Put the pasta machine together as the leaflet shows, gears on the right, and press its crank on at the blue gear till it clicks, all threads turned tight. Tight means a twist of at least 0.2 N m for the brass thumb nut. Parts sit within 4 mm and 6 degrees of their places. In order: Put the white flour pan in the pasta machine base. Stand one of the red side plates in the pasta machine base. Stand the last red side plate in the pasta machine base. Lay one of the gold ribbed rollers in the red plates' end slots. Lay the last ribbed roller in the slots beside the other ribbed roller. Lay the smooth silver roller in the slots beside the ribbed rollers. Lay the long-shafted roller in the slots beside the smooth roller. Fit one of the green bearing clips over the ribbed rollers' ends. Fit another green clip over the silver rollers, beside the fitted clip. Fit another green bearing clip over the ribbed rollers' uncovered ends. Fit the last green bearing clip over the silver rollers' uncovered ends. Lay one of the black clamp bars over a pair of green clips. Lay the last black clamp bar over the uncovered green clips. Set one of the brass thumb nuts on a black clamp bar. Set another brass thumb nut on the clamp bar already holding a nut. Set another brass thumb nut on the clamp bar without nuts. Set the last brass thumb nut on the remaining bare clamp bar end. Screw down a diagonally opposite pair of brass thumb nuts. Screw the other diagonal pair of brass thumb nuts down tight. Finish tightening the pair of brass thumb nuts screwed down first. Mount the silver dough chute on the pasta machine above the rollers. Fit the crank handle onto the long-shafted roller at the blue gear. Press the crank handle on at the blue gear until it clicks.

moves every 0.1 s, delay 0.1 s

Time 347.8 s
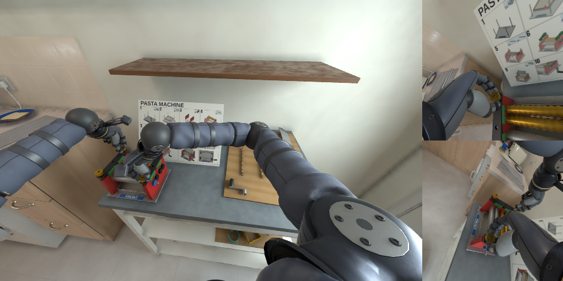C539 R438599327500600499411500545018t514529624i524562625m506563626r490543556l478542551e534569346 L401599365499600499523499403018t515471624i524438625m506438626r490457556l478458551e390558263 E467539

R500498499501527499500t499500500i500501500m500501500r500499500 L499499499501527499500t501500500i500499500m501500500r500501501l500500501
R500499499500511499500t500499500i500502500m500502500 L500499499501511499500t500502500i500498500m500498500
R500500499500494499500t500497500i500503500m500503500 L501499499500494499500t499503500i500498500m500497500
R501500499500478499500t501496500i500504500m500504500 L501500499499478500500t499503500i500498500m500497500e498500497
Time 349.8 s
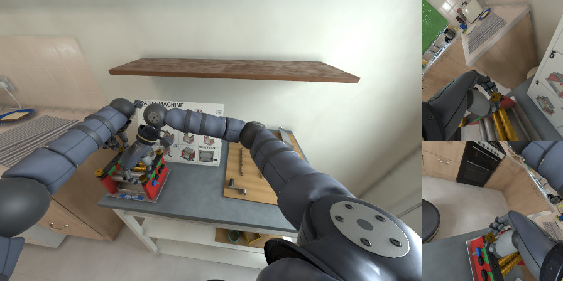C539 R438598327500600500422500438018t515529624i524563625m506562625r490540563l479539557e532568346 L402598365500600500598500480019t515471624i524436625m506437626r490460565l479461558e414554279 E467539

R499499499500513500500r500500497l500500498 L499500500500512500500r500500497
R500500500500525499500 L500500500500525500500r500500497l500500498e468500484
R500500500500536499500r500501497l500500498 L500500499500536500500t500490498r500500497l500500498
R500500499500543500500e512503500 L500500499500544499500t500489497l500500498
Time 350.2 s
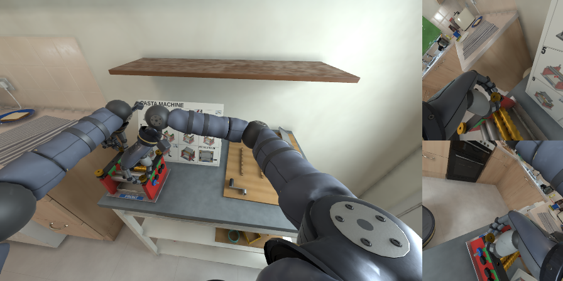C539 R438598327500600500411500454018t515529624i524562625m506562625r490540560l479539555e535567346 L401598365500600500592500462019t515472624i523437625m507438625r490460561l479461555e408554276 E467539

R500500499500547500500r500501498l500501498e500519496 L500500500500548499500t500488497i500504499m499506497r500499497l500499498
R500500500500550500500 L500500500500550499500i500505499l500499498
R500500500500550500500 L500500500500549499500e479505480
R500500499500547500500t503512497r499501499l500501499 L500500500501546499500t499489497r500499499l500499499
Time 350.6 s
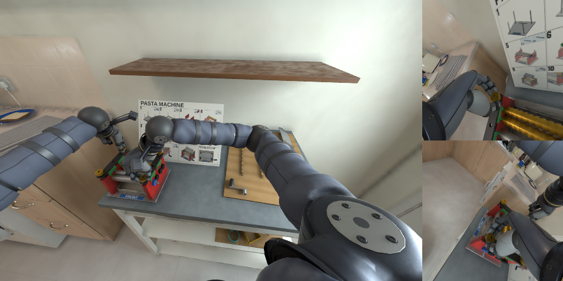C539 R438598327500600500405500530018t514529624i524562625m506562625r490541557l479540552e534571345 L402599365500600499538499407018t516470624i524437625m506438625r490459557l479460552e391557264 E467539

R500500499500541500500t502508498i500497499m500496498r500501499e472496497 L500499500501541499500t499493498i499503499m500504498
R500499499501531499500t500502500i500499500m500499500r501500500l500499500 L500499500501531499500t500499500i500501500m500501500r500500501
R500499499501518499500t500499500i500501500m500501500r500499501l500499501 L501500500501518500500t500501500i500499500m500499500r500501501l500501501
R500500499500501499500t500498500i500503500m500502500 L501500499500501500500t500502500i500497500m500498500
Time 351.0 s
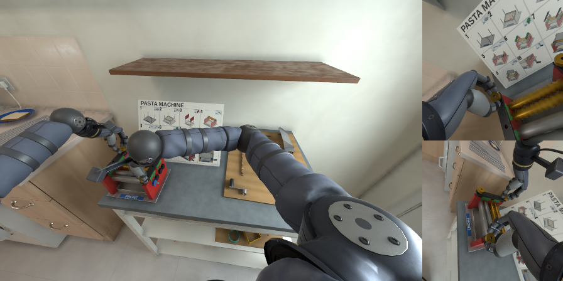C539 R438598327499600500431499573019t514528624i524562626m506562626r491542557l478541552e526570344 L401598365500600500488500401019t516471624i524436625m506438625r490459557l478459551e390559263 E467539

R501500499500484499500t501497500i500504500m500503500 L500500499500484500500t500503500i500496500m500496500
R502501500500469499500t501497500i500504500m500503500 L500500500500469500500e499504498
R501501499500459500500t500498500 L501500500500459500500i500499500
R501500500499454500500t500500499 L501500501500454500500t499500500m500498500r500500503l501501503
